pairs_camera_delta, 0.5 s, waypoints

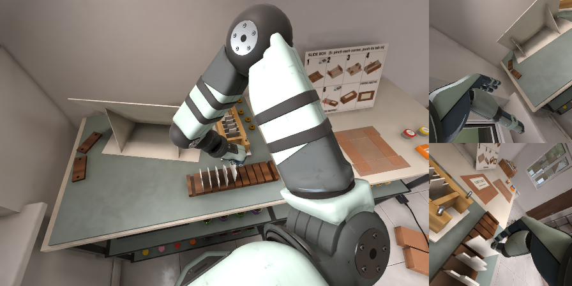R 68 64 618, 6 59 80, 99 -10 0, 0, tips 12 34 104, 14 45 105, 6 37 55, -9 35 49. L -467 160 280, 0 60 80, 29 76 -58, 81, tips 13 10 103, 18 -89 104, 3 -89 105, -11 -90 102. Base. Head -31 53. Camera 672, 0 -60 -80

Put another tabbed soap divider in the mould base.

R: position x=-11 y=-75 z=-24 rotation rx=-0.9 ry=-11.0 rz=-14.8 thumb thumb_x=+1 thumb_y=+8 thumb_z=-3 index index_x=+1 index_y=-8 index_z=-3 middle middle_x=+0 middle_y=+0 middle_z=-2 ring ring_x=+0 ring_y=+1 ring_z=-2 | L: position x=+0 y=+0 z=+0 | base forward=+0 left=+0 turn_left=+0.0 | head pan=-0.1 tilt=+0.0
